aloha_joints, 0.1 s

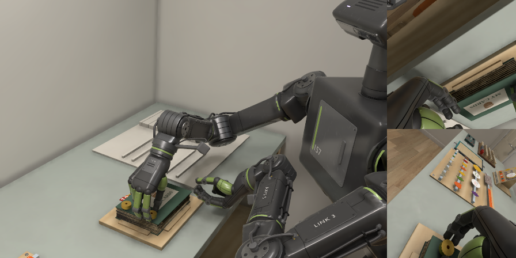R joints 47 31 -44 106 56 -77 4, 493 -75 914, 0 3 -100, 67 75 3, 22, tips 14 29 124, 24 66 125, 6 65 125, -10 40 60, -22 40 54. L joints 60 6 -97 124 8 -86 -95, 359 -143 938, 82 -57 0, 6 10 99, 14, tips 15 -32 124, 24 -61 125, 6 -61 125, -10 -40 66, -22 -40 59. Torso joints 413. Base. Camera 567 738 1528, -18 -89 -42, -98 17 7
[1.055, 0.103, -1.696, 2.165, 0.135, -1.497, -1.664, 0.15, 0.015, -0.032, 0.124, 0.024, -0.061, 0.125, 0.006, -0.061, 0.125, -0.010, -0.040, 0.066, -0.022, -0.040, 0.059, 0.818, 0.537, -0.766, 1.845, 0.969, -1.347, 0.069, 0.23, 0.014, 0.029, 0.124, 0.024, 0.066, 0.125, 0.006, 0.065, 0.125, -0.010, 0.040, 0.060, -0.022, 0.040, 0.054, 0.413, 0.000, 0.000, 0.000]

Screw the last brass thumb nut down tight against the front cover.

[1.054, 0.104, -1.697, 2.165, 0.134, -1.496, -1.663, 0.15, 0.015, -0.032, 0.124, 0.024, -0.061, 0.125, 0.006, -0.061, 0.124, -0.010, -0.040, 0.066, -0.022, -0.040, 0.059, 0.890, 0.511, -0.762, 1.638, 1.327, -1.376, -0.536, 0.22, 0.014, 0.029, 0.124, 0.024, 0.066, 0.125, 0.006, 0.065, 0.125, -0.010, 0.040, 0.060, -0.021, 0.040, 0.054, 0.413, 0.000, 0.000, 0.000]
